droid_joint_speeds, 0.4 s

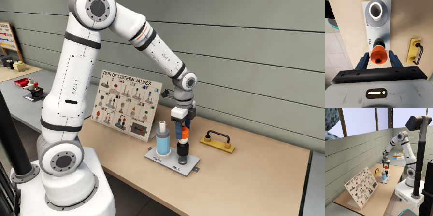R joints -3 18 120 0 43 64, 497 22 169, 0 0 -100, 87 48 0, 58. Torso joints 541. Base. Camera 97 -591 679, 40 78 -48, 88 -46 -3

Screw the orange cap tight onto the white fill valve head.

[0.00, 0.00, 0.00, 0.00, 0.00, -1.94, 0.47, 0.000, 0.000, 0.000, 0.000]
